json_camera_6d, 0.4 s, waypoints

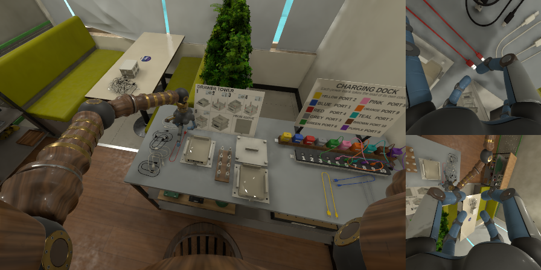R 127 -367 355, -71 41 58, -50 -86 1, 56, tips 0 -38 179, 38 0 179, 0 38 179, -38 0 179. L -117 -44 1082, 0 59 81, -97 -19 13, 24, tips 0 21 162, 146 0 157, 0 -22 163, -146 0 157. Base. Head 0 54. Camera 885, 0 -58 -81
{"right": {"position": [0.127, -0.367, 0.355], "rotation": [-0.500, 0.286, -0.818, -0.502, -0.865, 0.005], "gripper": 0.056, "thumb": [0.000, -0.038, 0.179], "index": [0.038, 0.000, 0.179], "middle": [0.000, 0.038, 0.179], "ring": [-0.038, 0.000, 0.179]}, "left": {"position": [-0.117, -0.044, 1.082], "rotation": [-0.231, 0.785, -0.574, -0.973, -0.189, 0.133], "gripper": 0.024, "thumb": [0.000, 0.021, 0.162], "index": [0.146, 0.000, 0.157], "middle": [0.000, -0.022, 0.163], "ring": [-0.146, 0.000, 0.157]}, "base": [0.000, 0.000, 0.000], "head": [-0.002, 0.942]}

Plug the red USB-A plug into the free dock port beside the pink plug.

{"right": {"position": [0.127, -0.367, 0.355], "rotation": [-0.500, 0.286, -0.818, -0.503, -0.864, 0.005], "gripper": 0.056, "thumb": [0.000, -0.038, 0.179], "index": [0.039, 0.000, 0.179], "middle": [0.001, 0.038, 0.178], "ring": [-0.038, 0.000, 0.179]}, "left": {"position": [-0.116, -0.026, 1.107], "rotation": [-0.237, 0.790, -0.565, -0.972, -0.192, 0.139], "gripper": 0.024, "thumb": [0.000, 0.021, 0.162], "index": [0.146, 0.000, 0.157], "middle": [0.000, -0.022, 0.163], "ring": [-0.145, 0.000, 0.158]}, "base": [0.000, 0.000, 0.000], "head": [-0.001, 0.943]}
